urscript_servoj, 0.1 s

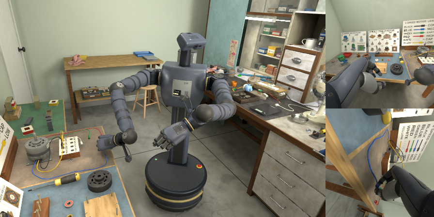R joints 92 22 -121 62 67 -111 75, 568 -351 24, -63 -46 -63, 57 -82 2, 0, tips 15 36 124, 16 57 126, 7 45 64, -10 42 56, -22 41 51. L joints 84 9 -53 44 91 -62 3, 725 -24 217, -14 -56 -82, -86 48 -18, 8, tips 15 -30 125, 15 -62 125, 6 -44 74, -10 -40 66, -21 -39 60. Torso joints 583. Base. Camera 1433 115 722, -89 -16 -43, -20 98 4
servoj([1.6059, 0.3821, -2.1100, 1.0867, 1.1626, -1.9412, 1.3096]) # right
rq_move(255) # right
set_thumb([0.015, 0.036, 0.124]) # right
set_index([0.016, 0.057, 0.126]) # right
set_middle([0.007, 0.045, 0.064]) # right
set_ring([-0.010, 0.042, 0.056]) # right
set_little([-0.022, 0.041, 0.051]) # right
servoj([1.4608, 0.1650, -0.9251, 0.7632, 1.5874, -1.0758, 0.0562]) # left
rq_move(234) # left
set_thumb([0.015, -0.030, 0.125]) # left
set_index([0.015, -0.062, 0.125]) # left
set_middle([0.006, -0.044, 0.074]) # left
set_ring([-0.010, -0.040, 0.066]) # left
set_little([-0.021, -0.039, 0.060]) # left
set_torso([0.583])
set_base([0.000, 0.000, 0.0000])

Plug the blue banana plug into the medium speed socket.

servoj([1.6809, 0.4594, -2.1131, 1.1957, 1.1867, -1.9096, 1.3936]) # right
set_thumb([0.016, 0.047, 0.120]) # right
set_index([0.018, 0.046, 0.122]) # right
set_middle([0.007, 0.045, 0.063]) # right
set_ring([-0.010, 0.043, 0.056]) # right
set_little([-0.021, 0.041, 0.051]) # right
servoj([1.4634, 0.1637, -0.9255, 0.7618, 1.5869, -1.0769, 0.0575]) # left
set_thumb([0.015, -0.030, 0.124]) # left
set_index([0.015, -0.063, 0.125]) # left
set_middle([0.006, -0.043, 0.074]) # left
set_torso([0.582])
set_base([0.000, 0.000, 0.0003])
